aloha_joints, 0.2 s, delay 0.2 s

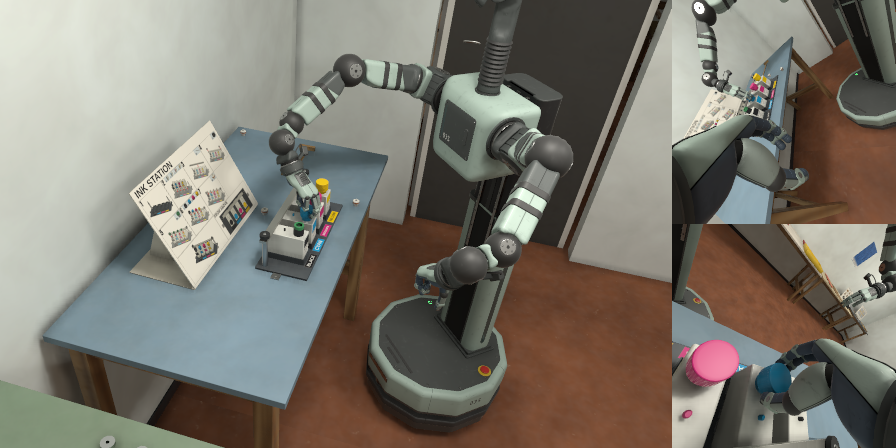R joints 109 6 18 61 -30 -58 -84, 549 -53 943, 1 0 -100, -36 93 0, 36, tips 13 15 105, 20 63 105, 5 62 106, -9 34 55. L joints 137 44 -16 73 -35 -73 -98, 454 429 1011, 0 0 -100, 0 100 0, 39, tips 13 -14 105, 20 -65 105, 5 -65 105, -8 -34 56. Torso joints 759. Base. Camera 1070 1144 1864, -37 -72 -59, -91 41 7
[2.395, 0.772, -0.274, 1.265, -0.606, -1.270, -1.718, 0.48, 0.013, -0.014, 0.105, 0.020, -0.065, 0.105, 0.005, -0.065, 0.105, -0.008, -0.034, 0.056, 1.911, 0.098, 0.321, 1.067, -0.531, -1.006, -1.461, 0.44, 0.013, 0.015, 0.105, 0.020, 0.063, 0.105, 0.005, 0.062, 0.106, -0.009, 0.034, 0.055, 0.759, 0.000, 0.000, 0.000]

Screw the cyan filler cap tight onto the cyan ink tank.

[2.396, 0.771, -0.274, 1.266, -0.606, -1.270, -1.717, 0.47, 0.013, -0.014, 0.105, 0.020, -0.065, 0.105, 0.005, -0.065, 0.105, -0.008, -0.034, 0.056, 1.896, 0.095, 0.326, 1.038, -0.541, -1.043, -1.474, 0.21, 0.014, 0.031, 0.102, 0.019, 0.054, 0.104, 0.005, 0.053, 0.103, -0.009, 0.034, 0.053, 0.759, 0.000, 0.000, 0.000]
